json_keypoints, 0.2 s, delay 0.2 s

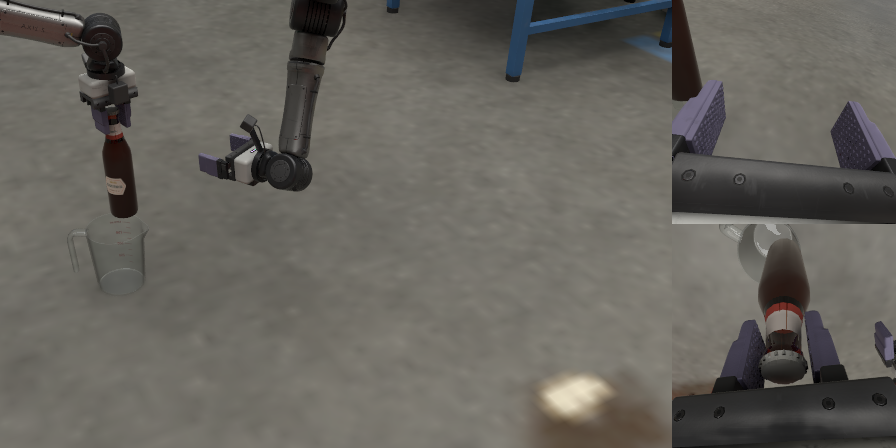R -179 -184 382, 0 0 -100, -50 87 0, 36. L -193 25 286, -71 -71 -5, -71 71 0, 94. Base. Camera 1311 -131 1109, -80 22 -55, 24 97 4
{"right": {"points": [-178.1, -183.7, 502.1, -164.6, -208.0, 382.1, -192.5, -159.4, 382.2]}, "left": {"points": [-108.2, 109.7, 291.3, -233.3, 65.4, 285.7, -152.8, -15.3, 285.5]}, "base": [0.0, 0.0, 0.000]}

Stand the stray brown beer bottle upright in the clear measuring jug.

{"right": {"points": [-162.5, -206.1, 501.9, -157.7, -215.2, 381.9, -167.6, -197.9, 381.9]}, "left": {"points": [-108.3, 109.7, 291.4, -233.4, 65.4, 285.8, -152.9, -15.3, 285.6]}, "base": [-0.2, -0.1, 0.000]}
